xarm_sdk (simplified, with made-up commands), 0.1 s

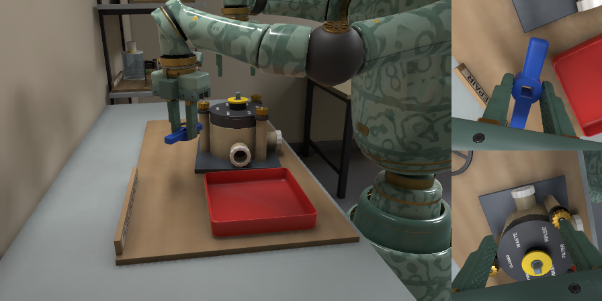R 481 -73 213, -1 -1 -100, -99 10 1, 73. L 623 145 132, -2 -2 -100, -76 65 0, 31. Base. Camera 621 858 372, -11 -92 -37, -99 12 -2
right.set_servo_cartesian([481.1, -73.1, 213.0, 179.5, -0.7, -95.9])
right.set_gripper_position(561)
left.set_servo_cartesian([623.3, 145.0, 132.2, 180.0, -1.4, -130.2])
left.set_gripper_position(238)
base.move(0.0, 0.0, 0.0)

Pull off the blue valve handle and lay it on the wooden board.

right.set_servo_cartesian([485.2, -25.4, 210.4, 180.1, -0.2, -95.4])
right.set_gripper_position(523)
left.set_servo_cartesian([638.1, 159.8, 86.4, 180.1, -0.7, -134.2])
left.set_gripper_position(4)
